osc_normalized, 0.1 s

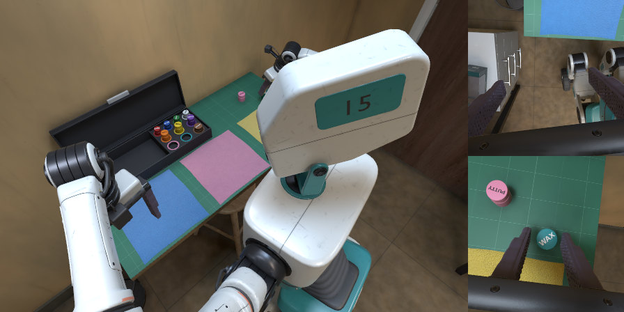R 484 -521 829, 41 -8 -91, -19 -98 0, 46. L 305 318 1067, 0 0 -100, 0 -100 0, 128. Base. Camera -20 366 1646, 38 -48 -79, -80 -60 -2

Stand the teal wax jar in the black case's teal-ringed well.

[0.000, -0.001, -0.027, 0.000, 0.000, 0.000, 0.27, 0.000, 0.000, 0.000, 0.000, 0.000, 0.000, -1.00, 0.000, 0.000, 0.000]
